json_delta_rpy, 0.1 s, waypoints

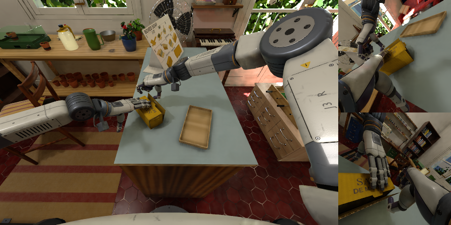R 601 105 928, 4 34 -94, 11 93 34, 35, tips 17 13 112, 15 81 113, 6 44 74, -10 40 66, -21 39 60. L 488 164 881, 13 -15 -98, -63 75 -20, 96, tips 17 31 114, 27 -143 96, 4 -155 100, -17 -146 97, -39 -126 82. Base. Head 0 49. Camera 127 0 1342, 66 0 -75, 0 -100 0

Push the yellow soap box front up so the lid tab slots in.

{"right": {"position": {"x": -10.6, "y": 15.4, "z": 4.2}, "rotation": {"roll": 0.2, "pitch": 0.2, "yaw": -0.6}, "grip": 0.37, "thumb": {"thumb_x": 0.7, "thumb_y": 0.4, "thumb_z": 0.0}, "index": {"index_x": -0.2, "index_y": 0.3, "index_z": -0.1}, "middle": {"middle_x": 0.0, "middle_y": -0.5, "middle_z": -0.7}, "ring": {"ring_x": 0.0, "ring_y": 0.1, "ring_z": -0.3}, "little": {"little_x": 0.2, "little_y": 0.0, "little_z": 0.1}}, "left": {"position": {"x": -0.9, "y": 1.0, "z": -3.6}, "rotation": {"roll": 0.6, "pitch": 0.8, "yaw": -0.1}, "thumb": {"thumb_x": 0.0, "thumb_y": -0.6, "thumb_z": 0.7}, "index": {"index_x": 0.0, "index_y": 2.0, "index_z": 3.9}, "middle": {"middle_x": 1.0, "middle_y": 7.0, "middle_z": 8.0}, "ring": {"ring_x": -0.6, "ring_y": -3.0, "ring_z": -4.3}, "little": {"little_x": -0.4, "little_y": -0.8, "little_z": -1.3}}, "base": {"forward": 0.0, "left": -0.2, "turn_left": 0.0}, "head": {"pan": 0.3, "tilt": 0.0}}
